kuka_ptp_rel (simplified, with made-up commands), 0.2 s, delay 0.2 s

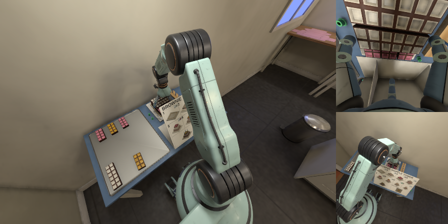R joints 14 36 92 -3 54 99, 468 -144 83, -18 -3 -98, -36 -93 10, 142, tips 0 -89 143, 77 45 143, -75 43 144. Torso joints 279. Base. Camera 32 166 700, 48 -36 -80, -60 -80 0

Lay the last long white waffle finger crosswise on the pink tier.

PTP_REL {A1 -0.42, A2 -2.16, A3 0.41, A4 0.03, A5 1.53, A6 -1.17}
